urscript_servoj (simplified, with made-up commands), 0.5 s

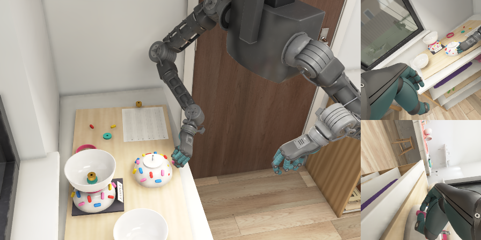R joints 37 32 -92 106 -25 -50 32, 436 5 48, 67 -16 -73, 36 93 12, 0, tips 17 34 106, 18 56 108, 7 43 73, -10 41 65. L joints -36 39 56 139 79 -87 -18, 310 425 312, 0 0 -100, -91 42 0, 40, tips 15 -19 125, 23 -74 125, 6 -74 125, -10 -40 66. Torso joints 458. Base. Camera 1119 884 1183, -49 -60 -63, -80 60 4
right: servoj([0.6410, 0.5603, -1.6081, 1.8483, -0.4345, -0.8771, 0.5505])
right: rq_move(254)
right: set_thumb([0.017, 0.034, 0.106])
right: set_index([0.018, 0.056, 0.108])
right: set_middle([0.007, 0.043, 0.073])
right: set_ring([-0.010, 0.041, 0.065])
left: servoj([-0.6246, 0.6813, 0.9725, 2.4204, 1.3731, -1.5240, -0.3120])
left: rq_move(148)
left: set_thumb([0.015, -0.019, 0.125])
left: set_index([0.023, -0.074, 0.125])
left: set_middle([0.006, -0.074, 0.125])
left: set_ring([-0.010, -0.040, 0.066])
set_torso([0.458])
set_base([0.000, 0.000, 0.0000])

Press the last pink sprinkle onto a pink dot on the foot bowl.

right: servoj([0.6461, 0.5562, -1.5980, 1.8064, -0.4350, -0.8406, 0.5583])
right: rq_move(255)
right: set_thumb([0.017, 0.035, 0.106])
right: set_index([0.019, 0.055, 0.107])
right: set_middle([0.007, 0.043, 0.072])
left: servoj([-0.6238, 0.6826, 0.9720, 2.4196, 1.3732, -1.5238, -0.3116])
left: rq_move(149)
left: set_thumb([0.015, -0.019, 0.124])
left: set_middle([0.006, -0.075, 0.125])
set_base([0.000, 0.000, -0.0002])
